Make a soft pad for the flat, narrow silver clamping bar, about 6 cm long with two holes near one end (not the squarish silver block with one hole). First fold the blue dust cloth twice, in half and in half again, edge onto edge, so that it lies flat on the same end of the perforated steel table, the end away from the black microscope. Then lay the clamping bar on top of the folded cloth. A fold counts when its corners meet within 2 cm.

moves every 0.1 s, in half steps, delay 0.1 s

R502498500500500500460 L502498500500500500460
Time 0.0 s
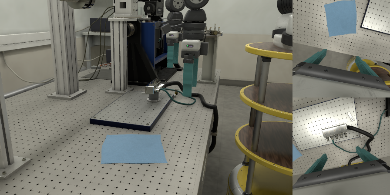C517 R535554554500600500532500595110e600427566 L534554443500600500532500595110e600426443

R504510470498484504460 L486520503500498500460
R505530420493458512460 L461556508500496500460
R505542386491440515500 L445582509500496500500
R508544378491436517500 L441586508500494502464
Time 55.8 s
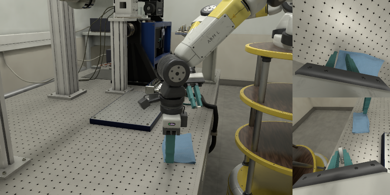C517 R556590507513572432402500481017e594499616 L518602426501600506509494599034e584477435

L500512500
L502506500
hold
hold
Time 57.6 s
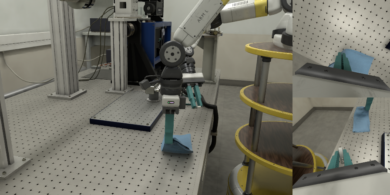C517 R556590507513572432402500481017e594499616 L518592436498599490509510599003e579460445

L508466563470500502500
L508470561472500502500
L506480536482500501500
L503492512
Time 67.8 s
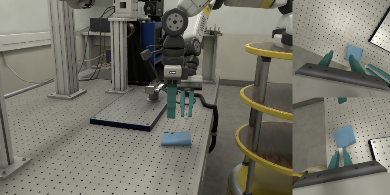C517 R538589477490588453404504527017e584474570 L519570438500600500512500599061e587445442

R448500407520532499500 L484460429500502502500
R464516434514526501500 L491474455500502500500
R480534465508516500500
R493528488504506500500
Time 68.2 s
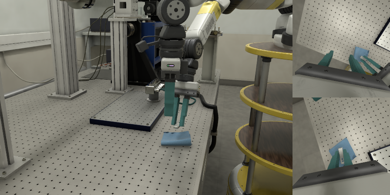C517 R528591460483593467412500547017e590480539 L516564425500600500513500599061e590447438

hold
hold
R502498502
hold
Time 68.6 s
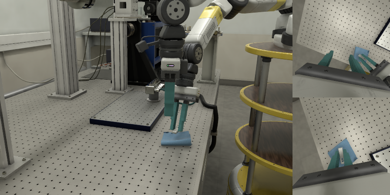C517 R527594459483593469412500548017e592485535 L517564426500600500513500599061e590447438

L502498500
R504500502
R502516502
R502532502
R502534500
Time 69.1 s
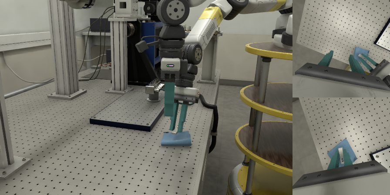C517 R527596459483593469412500548017e592487535 L517564425500600500513500599061e590447438

R502524500
R502512502
hold
L502498502
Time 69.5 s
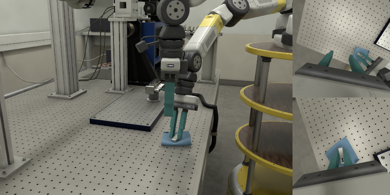C517 R527602459483593469412500548017e593493534 L517564425500600500513500599061e590447438

hold
hold
hold
R504496500
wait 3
R504498502500500500511
R504496502
hold
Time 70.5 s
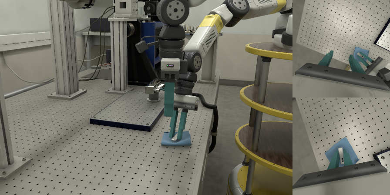C517 R527602459483593469412500548017e593493534 L516564426500600500513500599061e589447438

hold
hold
hold
R504484502500500500503
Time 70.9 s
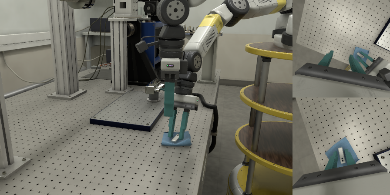C517 R527601459483593469412500548028e593492534 L516564426500600500513500599061e589447438

R504458504
R505428508500500502514
R511406515e486412531
R513394519500500500513e490406535
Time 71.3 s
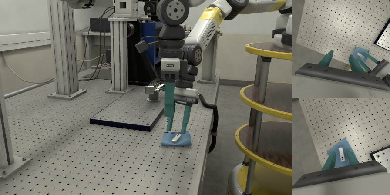C517 R528593460482593469412500548045e591483536 L516564426500600500513500599061e589447438

R513390521
R513414517
R507458508
R504490502
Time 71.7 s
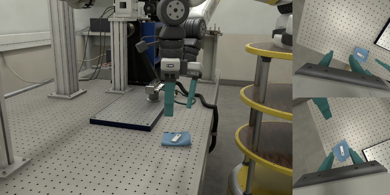C517 R530572464482593469412499548058e590462543 L517564426500600500513500599061e589447438

hold
hold
hold
hold
